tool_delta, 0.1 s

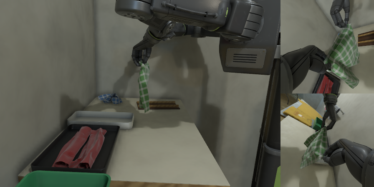R 25 82 1062, -6 99 -12, -48 -14 -87, 0, tips 13 38 102, 19 47 105, 4 47 105, -11 42 103, -24 44 92. L 11 83 880, -6 100 6, 76 8 -65, 0, tips 13 -38 102, 17 -49 105, 4 -49 104, -11 -46 103, -23 -46 92. Base. Camera 373, 1 24 97, 100 -2 0

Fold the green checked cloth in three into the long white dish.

R494495499500500502500t502512494i499490496m500496498r500500500l500500500 L501491501500500501500t501488494i500509497m500503499r500500500l500500500 B495499506
